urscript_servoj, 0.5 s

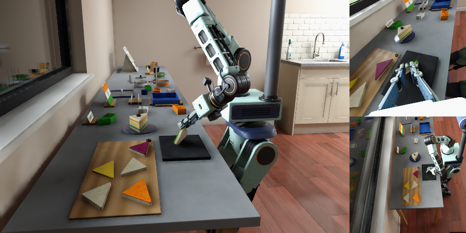R joints -31 48 49 123 -61 91 1, 274 194 942, 42 -66 -62, -84 -54 0, 17. Torso joints 380. Base. Camera 477 1252 1270, -15 -95 -27, -99 15 0
servoj([-0.5381, 0.8409, 0.8477, 2.1418, -1.0731, 1.5824, 0.0161])
rq_move(224)
set_torso([0.380])
set_base([0.000, 0.000, 0.0000])

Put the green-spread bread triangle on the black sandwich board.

servoj([-0.6607, 0.9889, 0.7958, 2.0337, -1.0992, 1.5817, 0.0954])
rq_move(225)
